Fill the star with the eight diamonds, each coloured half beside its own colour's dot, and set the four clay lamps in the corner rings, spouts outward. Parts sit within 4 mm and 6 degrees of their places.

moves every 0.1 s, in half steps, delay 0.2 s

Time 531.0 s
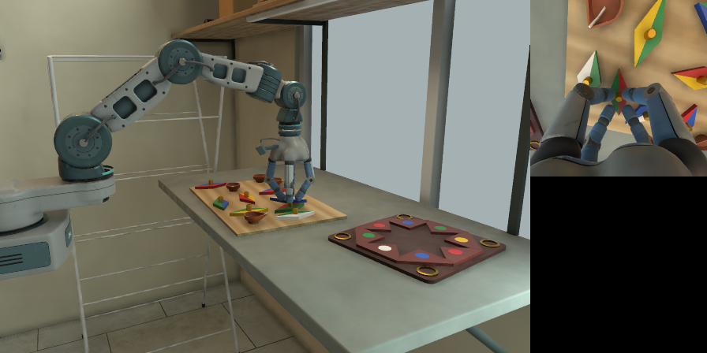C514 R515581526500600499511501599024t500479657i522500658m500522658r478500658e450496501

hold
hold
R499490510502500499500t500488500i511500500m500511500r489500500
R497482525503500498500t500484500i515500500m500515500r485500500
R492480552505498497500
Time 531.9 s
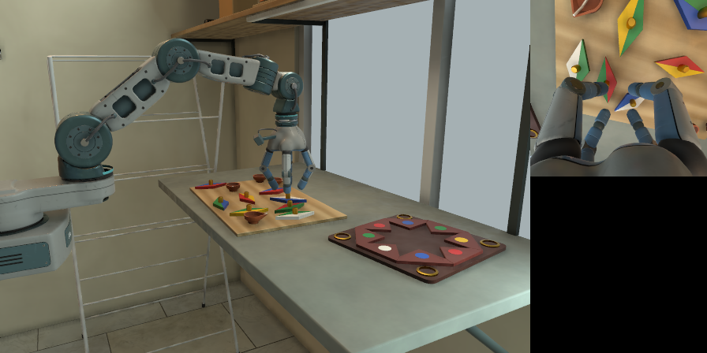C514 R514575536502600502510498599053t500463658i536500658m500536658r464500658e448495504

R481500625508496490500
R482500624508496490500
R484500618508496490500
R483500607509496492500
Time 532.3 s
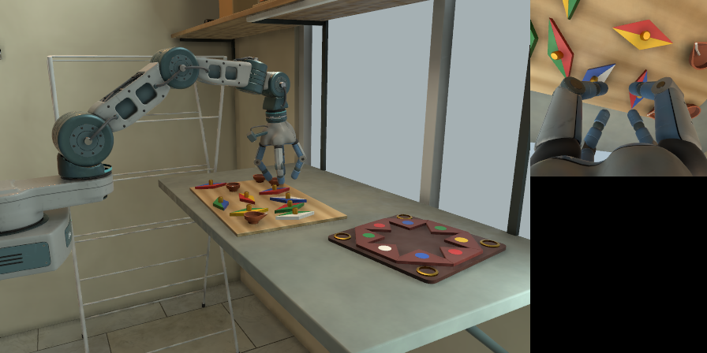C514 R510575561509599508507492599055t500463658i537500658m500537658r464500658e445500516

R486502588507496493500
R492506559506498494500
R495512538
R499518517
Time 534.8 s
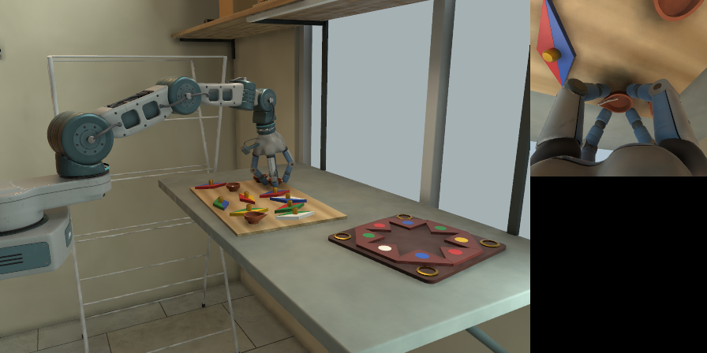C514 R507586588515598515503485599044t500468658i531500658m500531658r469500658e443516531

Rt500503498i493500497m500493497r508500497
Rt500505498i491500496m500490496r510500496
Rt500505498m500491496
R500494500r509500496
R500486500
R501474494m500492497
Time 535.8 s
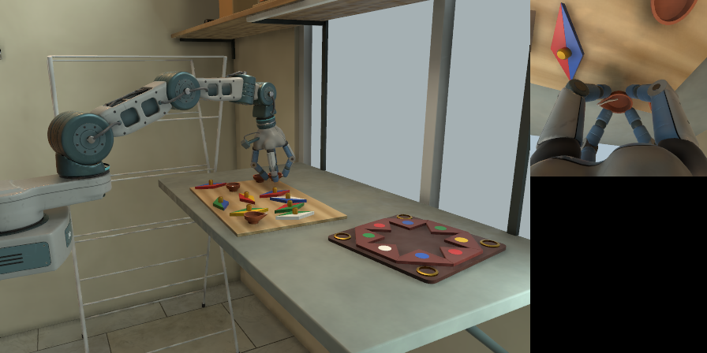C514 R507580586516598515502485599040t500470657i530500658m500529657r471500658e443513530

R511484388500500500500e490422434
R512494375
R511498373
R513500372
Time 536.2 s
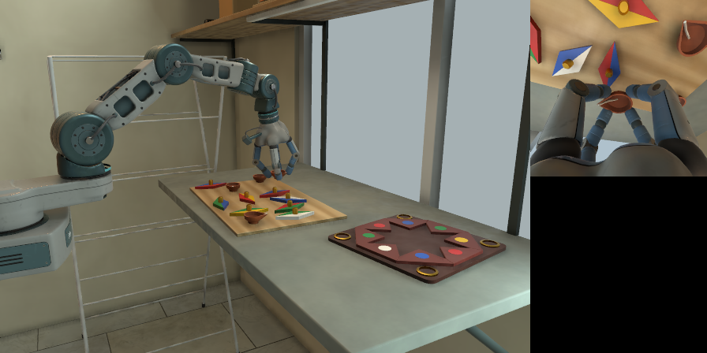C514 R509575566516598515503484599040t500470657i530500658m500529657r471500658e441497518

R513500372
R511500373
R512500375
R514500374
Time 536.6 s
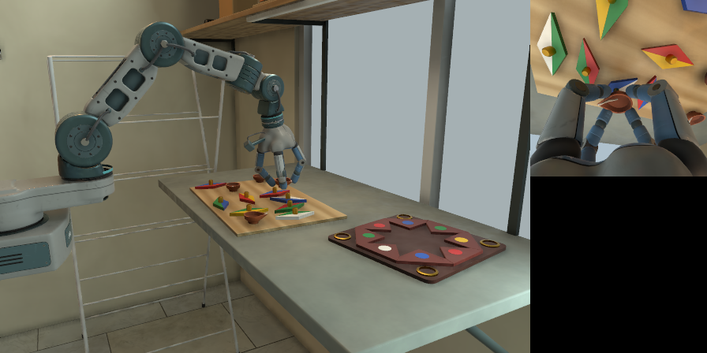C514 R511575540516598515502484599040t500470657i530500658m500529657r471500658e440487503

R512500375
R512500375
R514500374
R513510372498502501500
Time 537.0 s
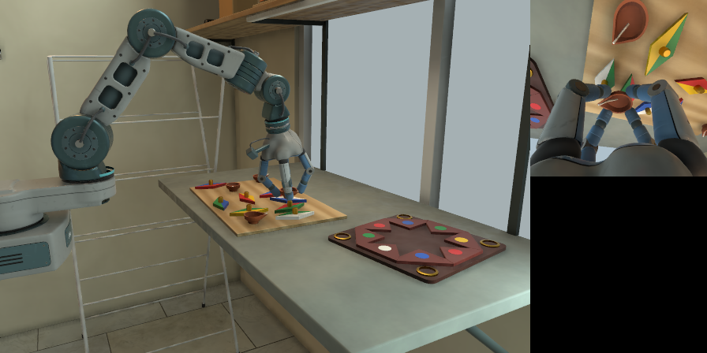C514 R514575513516598515502484599040t500470657i530500658m500529657r471500658e440482488

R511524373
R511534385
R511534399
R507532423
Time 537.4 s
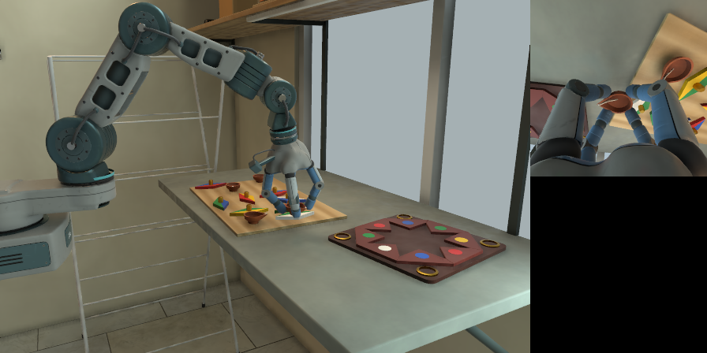C514 R516578487516598514503485599040t500470657i530500658m500529657r471500658e442481474

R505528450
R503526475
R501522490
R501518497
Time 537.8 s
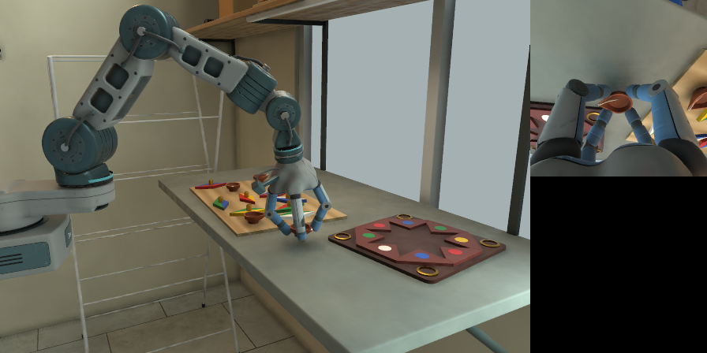C514 R518585472516598514503485599040t500470657i530500658m500529657r471500658e446483465

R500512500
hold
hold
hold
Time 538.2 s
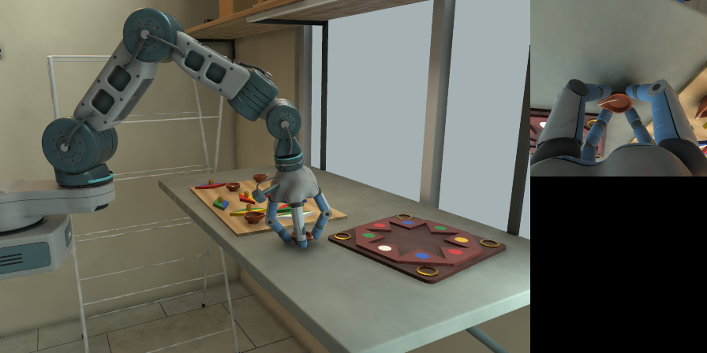C514 R518588471516598514503485599040t500470657i530500658m500529657r471500658e447485464

Rt500503499i493500498m500494499r506500498
R500498500t500501499i498500499m500498499r502500499
R500494500t500499500i501500500m500501500r499500500
R500492500502500499500t500497500i503500500m500503500r497500500
R500486500t500495500i505500500m500505500r495500500
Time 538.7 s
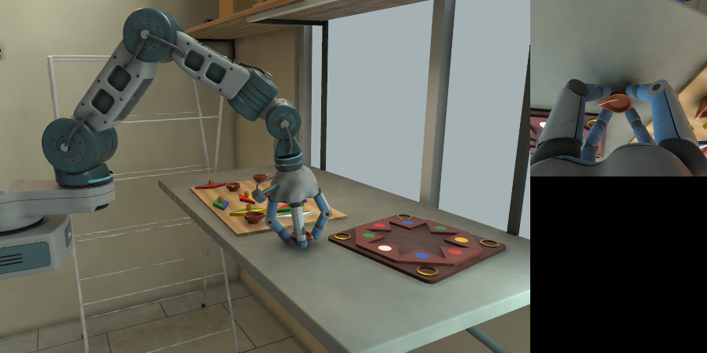C514 R518588472516598514503485599041t500470657i530500658m500530658r470500658e447485465

R500484500t500494500i507500500m500506500r493500500
R500488500t500496501i504500500r495500500
Rt500499501m500502500
hold
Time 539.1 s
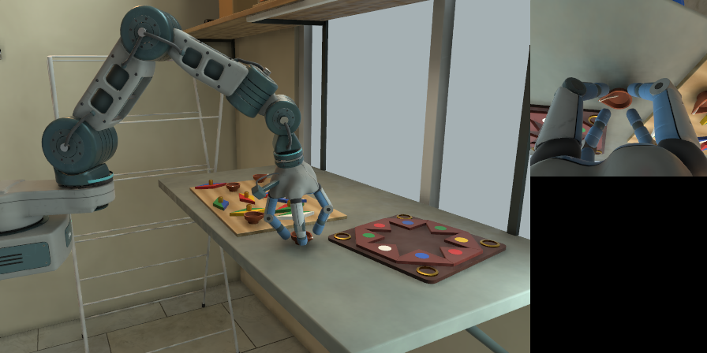C514 R518586472516598515503485599051t500464657i535500658m500535658r465500658e446484464

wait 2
R500490500
R499480503
R497468511
R495464526
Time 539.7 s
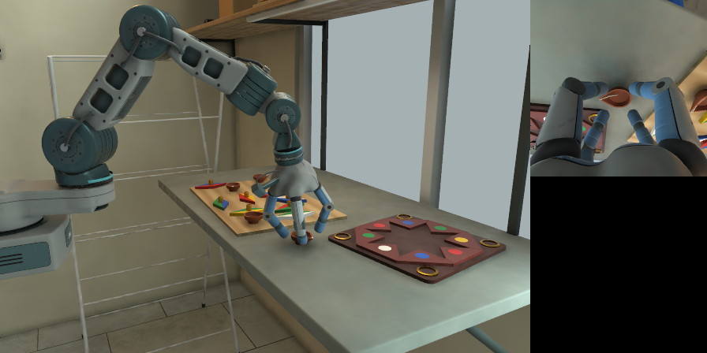C514 R518585472516598515503485599054t500463658i537500658m500537658r463500658e446483464

R490464553
R484468578
R480482601
R477494615501502502500
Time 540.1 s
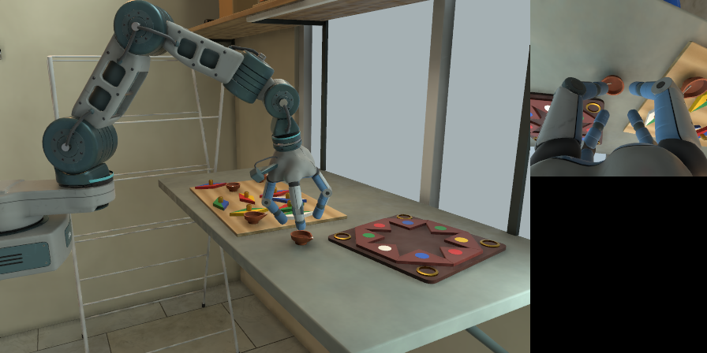C514 R517577477516598515503484599054t500463658i537500658m500537658r463500658e442481467

R476500625
R474500626500502500500
R474500626
R476500625500502500500
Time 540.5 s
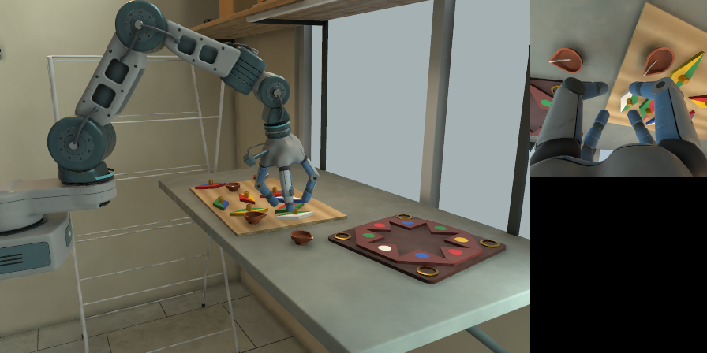C514 R512575500516598515504484599054t500463658i537500658m500537658r463500658e439479479

R475500623
R475500623
R476498625
R476500625500502500500
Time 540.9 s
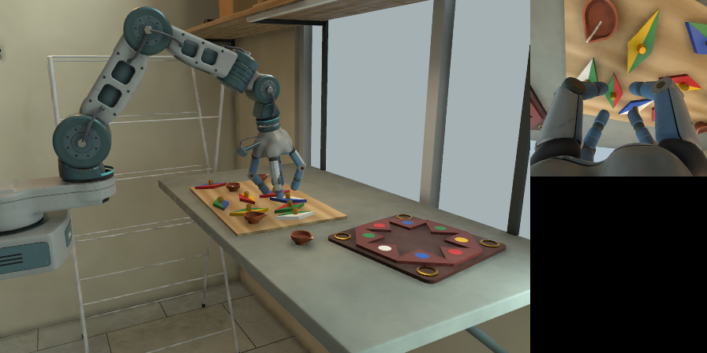C514 R507575527516598514506484599054t500463658i537500658m500537658r463500658e436481493

R476500625
R474500626
R475500623
R475500623502502499500
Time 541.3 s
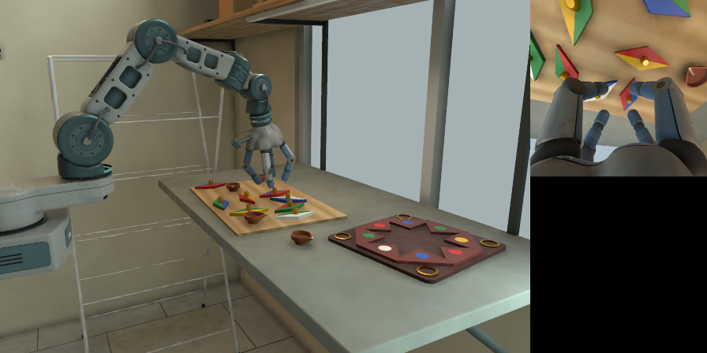C514 R502575553516598514507485599054t500463658i537500658m500537658r463500658e435485508

R476500625
R477500622
R480500609
R483500590
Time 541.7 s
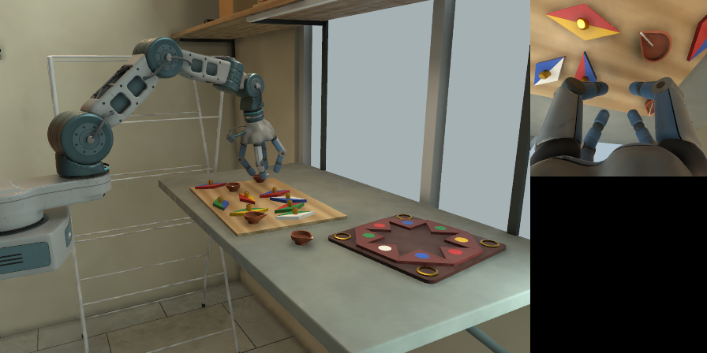C514 R497575579516598514508485598054t500463658i537500658m500537658r463500658e434494524

R489504563503502501500
R494510539
R499516517502500499500
R501518506
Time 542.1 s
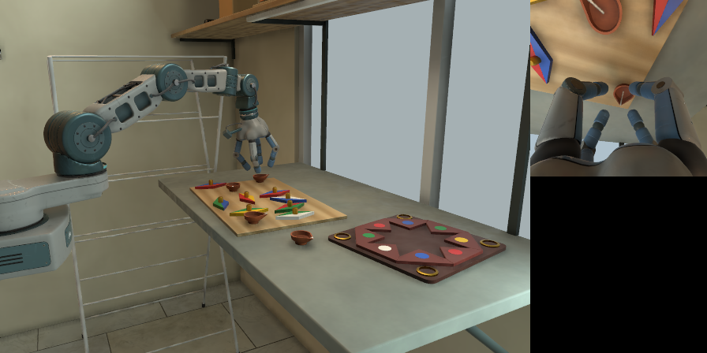C514 R493576599516598514508484598054t500463658i537500658m500537658r463500658e434509537

R503514501
R502508499
hold
R500500500
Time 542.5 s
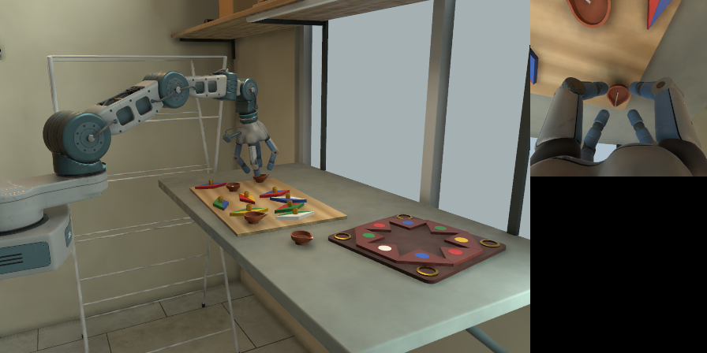C514 R493579601516598515508484598054t500463658i537500658m500537658r463500658e434512538

hold
hold
R504514502501506502500
R506526506501512502500
R505530504501510502500
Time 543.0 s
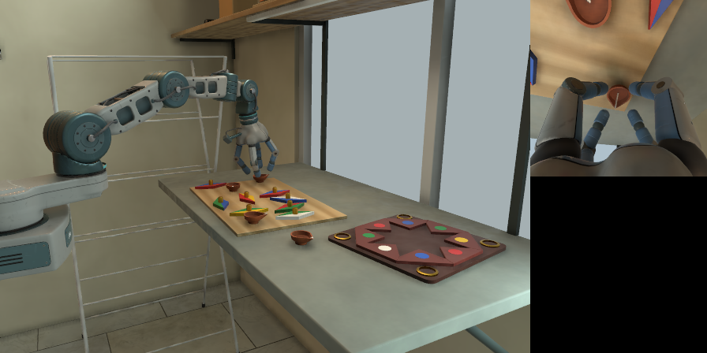C514 R493580601516598515509484598054t500463658i537500658m500537658r463500658e434512538

R501520502
R500510500
R500504500
hold
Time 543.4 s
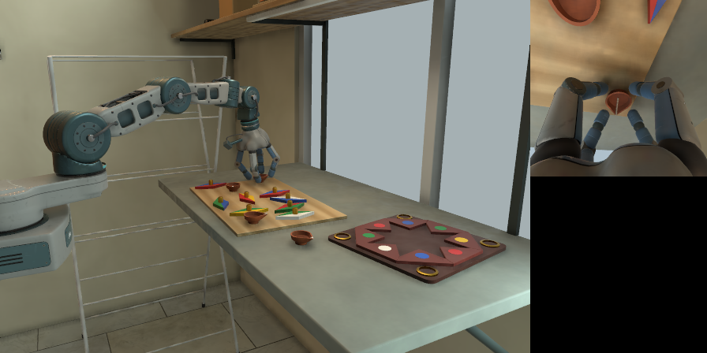C514 R494585602516598515514483598054t500463658i537500658m500537658r463500658e435516539

hold
R499502498t500507500i494500500m500494500r506500500
R500506500
R500504500t500507500i494500500m500494500r506500500
Rt500507499i494500499m500494499r506500499
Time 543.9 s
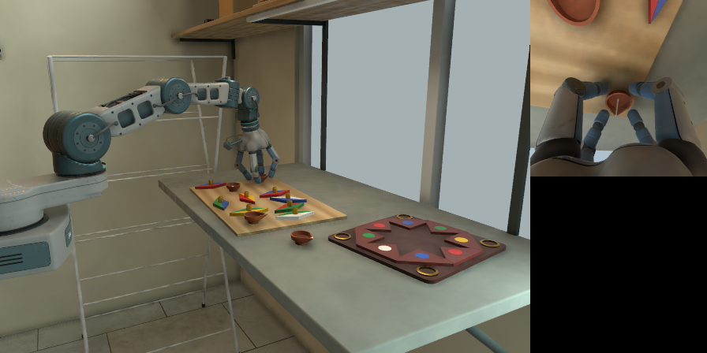C514 R494585602516598515514483598052t500465658i536500658m500536658r464500658e435516539

Rt500502499i494500499m500499499r501500499
Rt500504498i496500498m500496498r504500498
Rt500507497i492500497m500491497r509500497
Rt500505498i494500498m500492498r507500498
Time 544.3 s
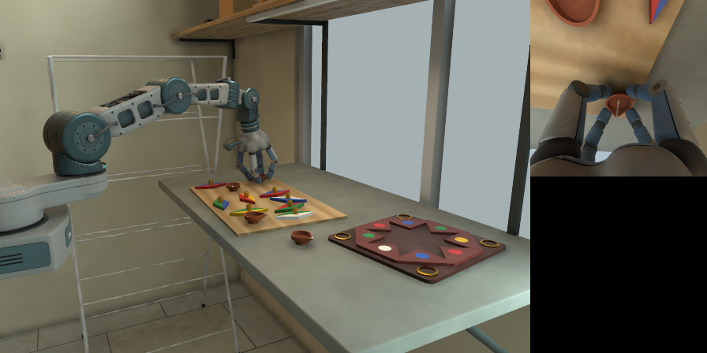C514 R494586602516598515514483598041t500471658i530500658m500532658r468500658e435516539

Ri494500498r507500498
R500494500m500493498r506500498
R500486500
R500474493
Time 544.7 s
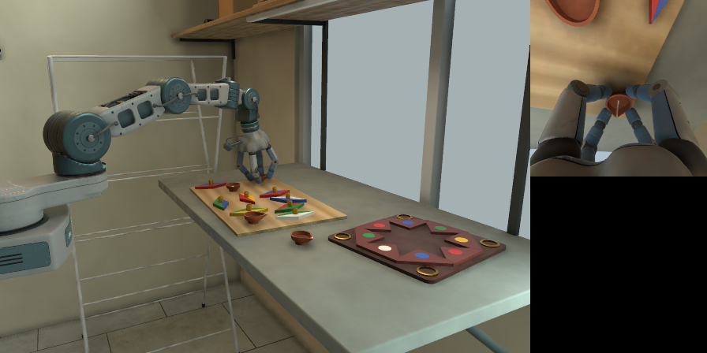C514 R494586602516598515514483598040t500472658i530500658m500531658r469500657e435516539

R505466481
R511460460
R517462436
R522470409
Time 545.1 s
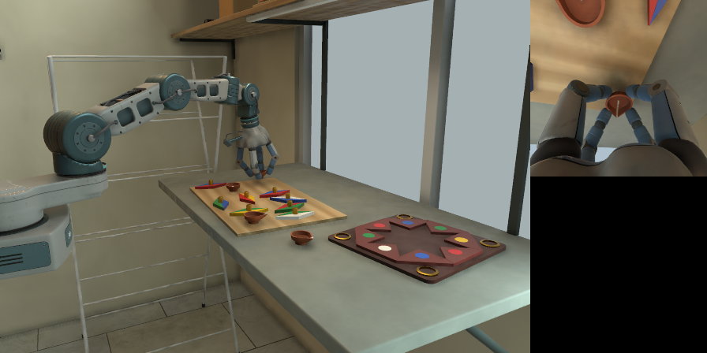C514 R494581600516598515514483598040t500472658i530500658m500531658r469500657e435513538

R527484387500498500500
R530494378e504436427
R530498373i493500497m500492497r507500498e504450430
R528500374t500505498e506460430
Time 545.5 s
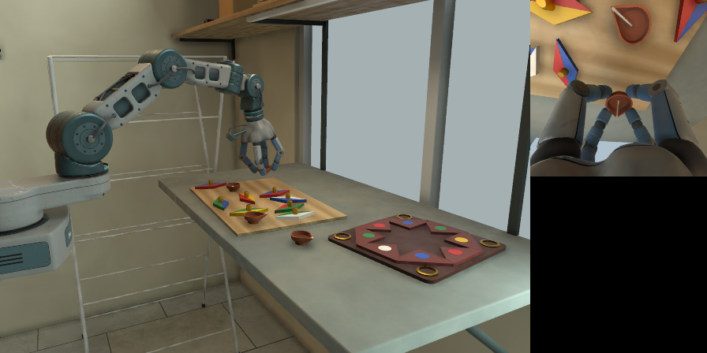C514 R499575583516597515513483598040t500472658i530500658m500531658r469500657e436497526

R530500373498498501500t500506498m500491497
R532500372
R531500375i492501497r509501497
R530500373
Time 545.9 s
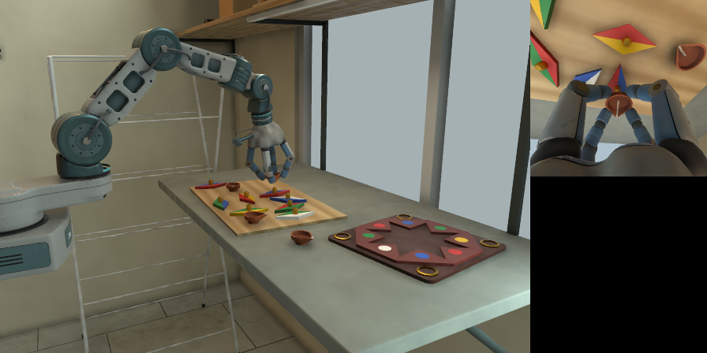C514 R505575556516597515512483598040t500472657i530500657m500531658r469500657e437488510

R530500373501498502500
R530500373r508501497
R531500375498498501500
R531500375
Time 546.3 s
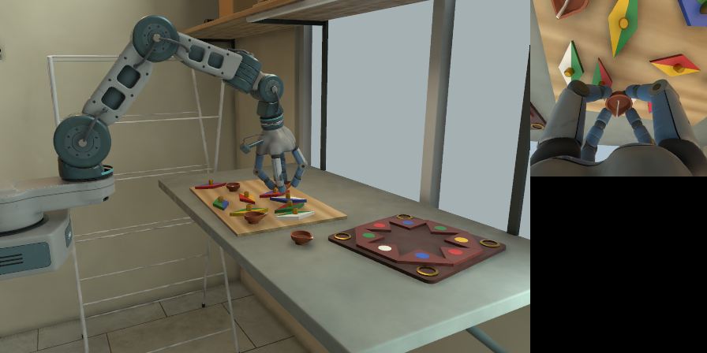C514 R511575530516598515511483598040t500472657i530500657m500531658r469500657e439484496

R531500375
R530500373
R531500375500498500500
R531500375
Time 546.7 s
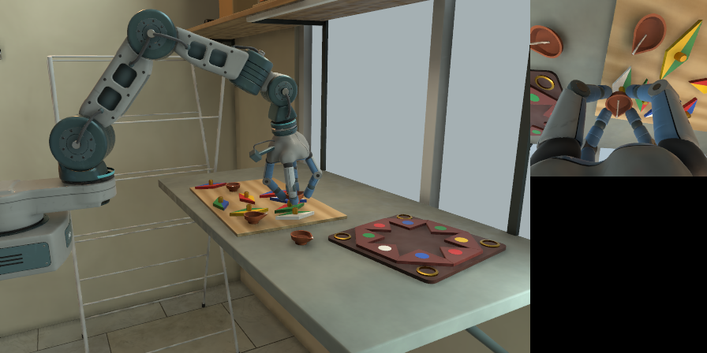C514 R517575503515598515511483598040t500472657i530500657m500531658r469500657e443483482

R530500373
R530508373
R531524375
R529534383500498500500
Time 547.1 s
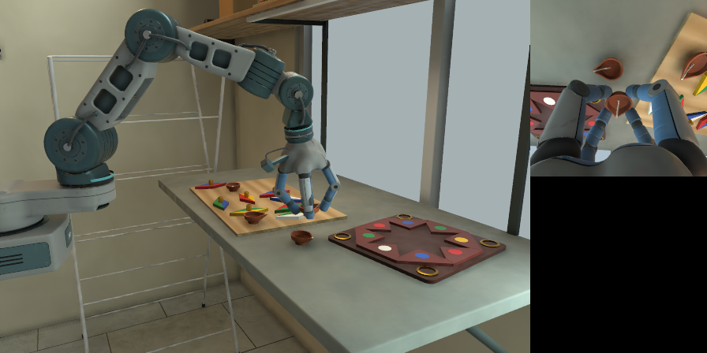C514 R524575477515598515510483598040t500472657i530500657m500531658r469500657e447485467

R525534400
R519530425
R512528450
R508526474
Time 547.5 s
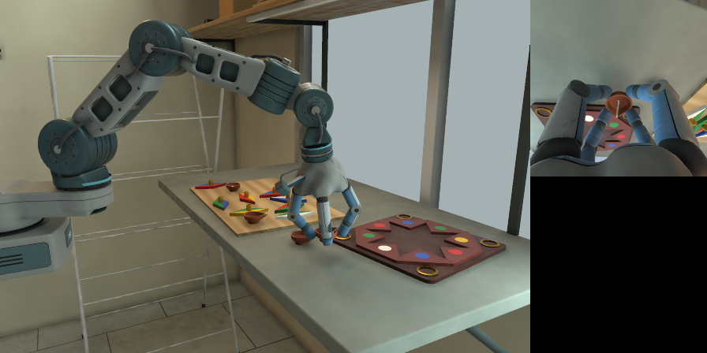C514 R529581452514598516509483598040t500472657i530500657m500531658r469500657e454492452

R503524489
R500518500
R499512503
hold
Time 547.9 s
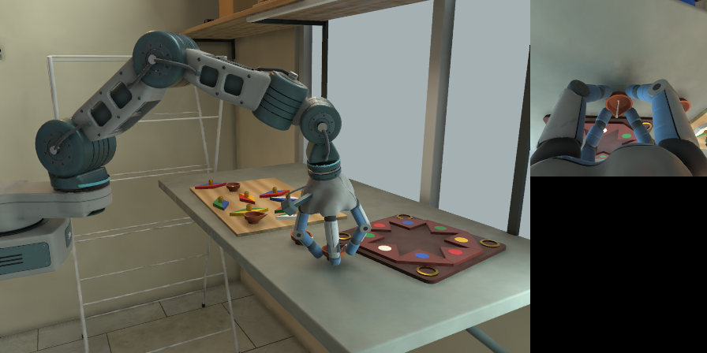C514 R531587445515598516509483598040t500472657i530500657m500531658r469500657e457496448

R500502500
hold
hold
R500500500t500504499i494501498m499493497r506501498
R500498500t500501499i498500499m500498499r502500499
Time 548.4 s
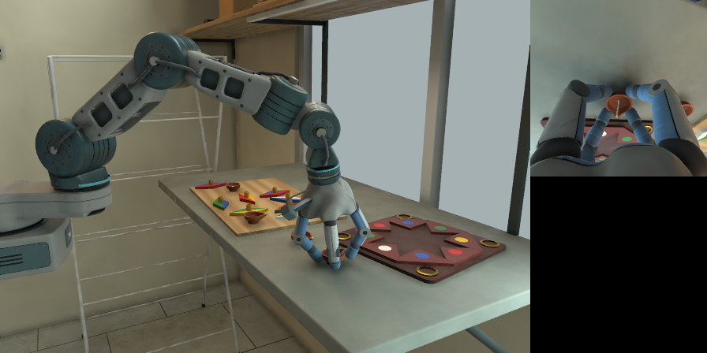C514 R531588445515598515509483598040t500472657i530500657m500531658r469500657e457497448

R500494500t500499500i501500500m500501500r499500500
R500490500t500497500i503500500m500503500r497500500
R500486500t500495500i505500500m500505500r495500500
R500484500t500492500i507500500m500506500r494500500
R500488500t500495500i504500500m500503500r497500500
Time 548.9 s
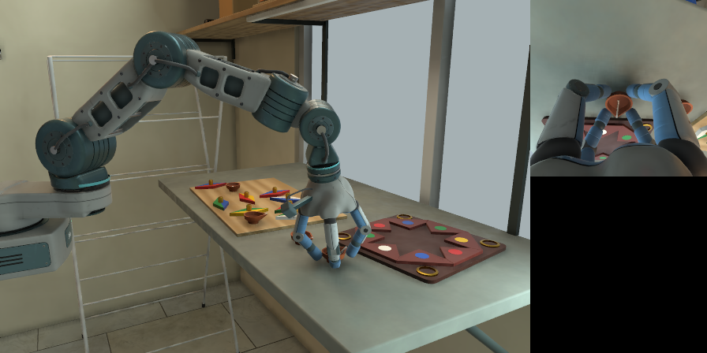C514 R531587445515598515509483598045t500469658i532500657m500533658r467500657e457496448

hold
hold
hold
R500488500
R500476500
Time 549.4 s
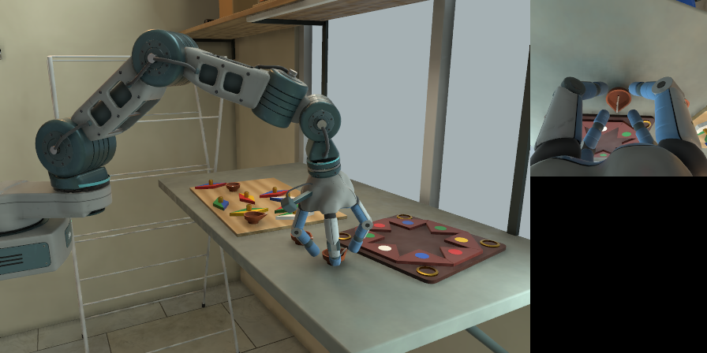C514 R531585445515598515509483598055t500463658i537500657m500537658r463500658e456496448

R500470500
R498474501
R500484500
hold
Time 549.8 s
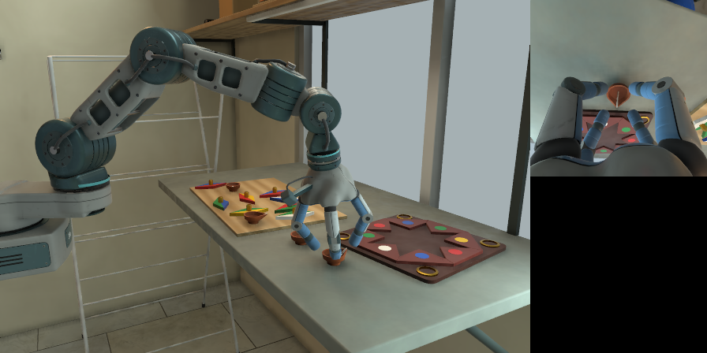C514 R531581445515598515509483598055t500463658i537500657m500537658r463500658e455494448

hold
hold
R493490511t500512500i488500500m500488500r512500500
R487482525
